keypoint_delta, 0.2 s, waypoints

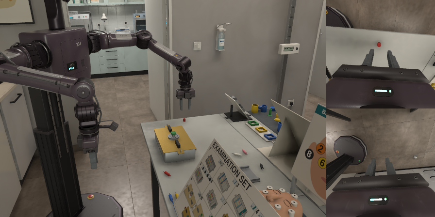R -269 546 824, 0 100 0, 19 0 -98, 28. L 121 619 1517, 0 100 0, 98 0 20, 39. Base. Camera 709, -1 38 93, 100 3 0

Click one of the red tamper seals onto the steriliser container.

R500501499 L501516501500500500500500500 B500500500
